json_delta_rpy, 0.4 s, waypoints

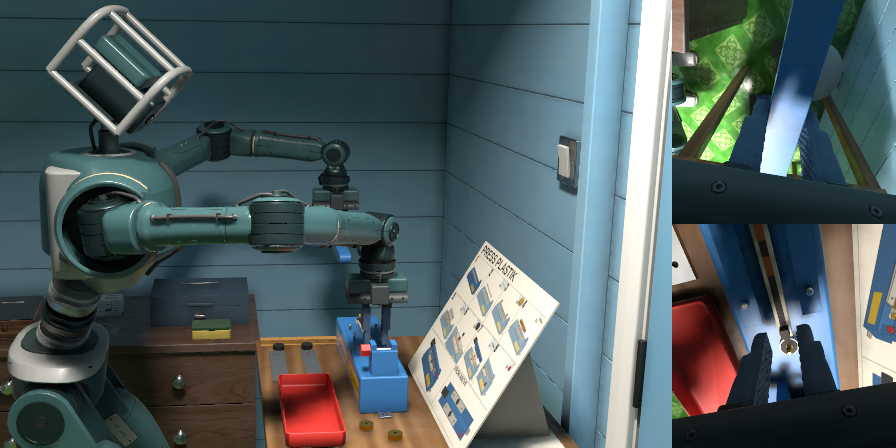R 524 -156 908, 0 0 -100, 100 -1 0, 22. L 519 406 972, 0 -1 -100, 100 -1 0, 25. Base. Camera 230 -1763 1477, 13 97 -21, 99 -13 2

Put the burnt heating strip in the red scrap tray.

{"right": {"position": {"x": 0.2, "y": -0.2, "z": -13.5}, "rotation": {"roll": -0.4, "pitch": 0.0, "yaw": 0.0}}, "left": {"position": {"x": -0.1, "y": -0.1, "z": 1.1}, "grip": 0.00}, "base": {"forward": -0.2, "left": 0.0, "turn_left": 0.0}}
